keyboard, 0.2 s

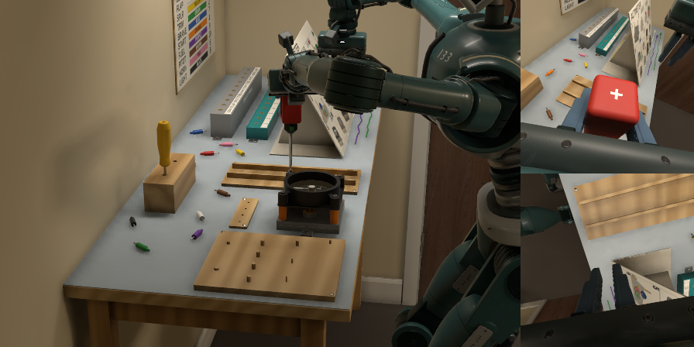R 190 594 2004, 0 100 1, -98 0 18, 16. L 62 555 1805, -8 50 86, 100 0 10, 42. Base. Camera 809, 0 38 92, 100 1 0

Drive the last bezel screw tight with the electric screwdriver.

L> f5 w1 x14
